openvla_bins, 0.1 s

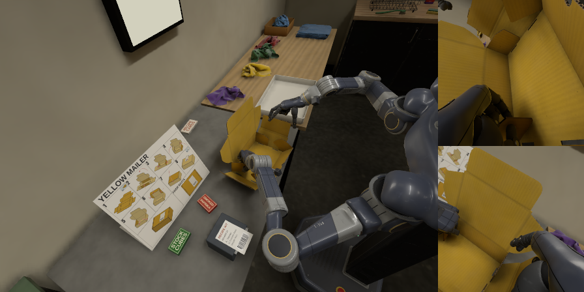R 302 -113 974, -15 78 60, -91 -35 23, 96, tips 15 -12 123, 24 106 124, 7 106 125, -10 40 66, -21 39 60. L 116 101 993, -37 55 75, -21 74 -64, 0, tips 18 -37 105, 19 -51 108, 6 -46 61, -10 -43 56, -22 -42 50. Base. Camera 834, -8 -68 -72

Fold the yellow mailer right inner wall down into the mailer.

142 122 139 114 127 139 255 128 128 128 128 128 128 128 128 128 128 128 128 128 128 128 128 128 128 128 128 128 0 128 128 128 128 128 128 128 128 128 128 128 128 128 128 128 128 128 128
